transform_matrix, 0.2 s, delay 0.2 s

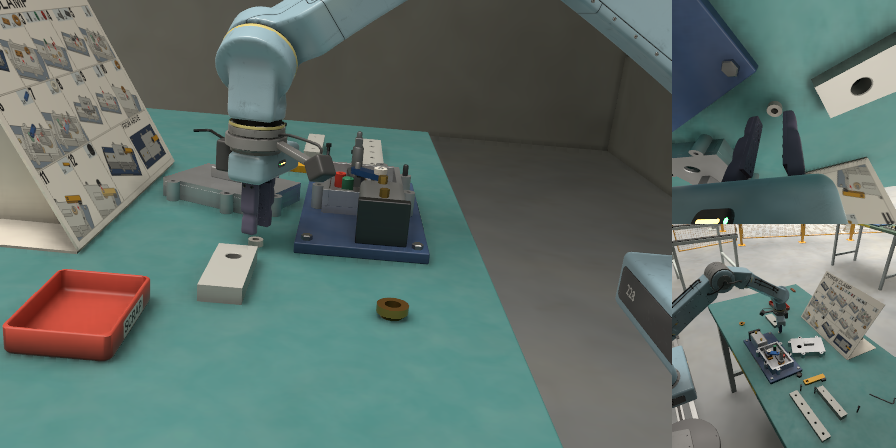R 680 58 32, 0 0 -100, 34 94 0, 25. Base. Camera 571 902 317, 1 -95 -31, -100 -4 8
matrix: -0.940 0.340 0.004 0.680 0.340 0.940 -0.001 0.058 -0.004 0.000 -1.000 0.032; gripper: 0.025
base: 0.000 0.000 0.000

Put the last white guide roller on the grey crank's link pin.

matrix: -0.940 0.340 0.003 0.679 0.340 0.940 -0.001 0.057 -0.003 0.000 -1.000 0.015
